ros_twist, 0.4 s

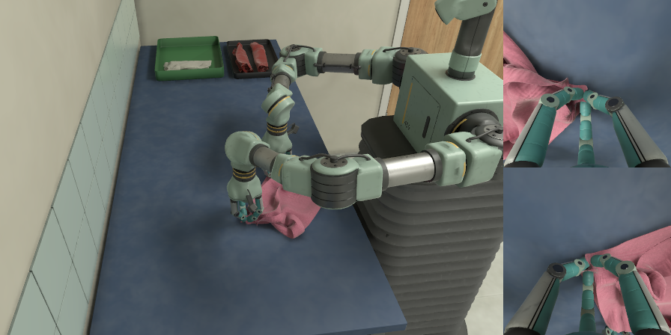R 446 -159 15, 0 0 -100, -18 98 0, 8, tips 0 -4 147, 11 8 146, -16 11 145. L 567 40 16, 1 0 -100, 80 60 0, 3, tips 0 1 147, 10 -9 147, -11 -9 145. Base. Camera 660 934 874, -10 -79 -61, -99 13 0

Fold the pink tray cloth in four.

right_twist: {linear: {x: 0.000, y: 0.000, z: 0.003}, angular: {x: 0.00, y: 0.00, z: 0.00}}
right_gripper: {position: 0.007}
right_thumb: {thumb_x: 0.000, thumb_y: 0.007, thumb_z: -0.005}
right_index: {index_x: -0.008, index_y: -0.004, index_z: -0.008}
right_middle: {middle_x: 0.004, middle_y: -0.002, middle_z: -0.002}
left_twist: {linear: {x: 0.002, y: 0.000, z: 0.003}, angular: {x: 0.00, y: 0.00, z: 0.00}}
left_gripper: {position: 0.014}
left_thumb: {thumb_x: 0.000, thumb_y: 0.000, thumb_z: 0.000}
left_index: {index_x: 0.000, index_y: 0.000, index_z: 0.000}
left_middle: {middle_x: 0.000, middle_y: 0.000, middle_z: 0.000}
cmd_vel: {linear: {x: 0.000, y: 0.000}, angular: {z: 0.000}}
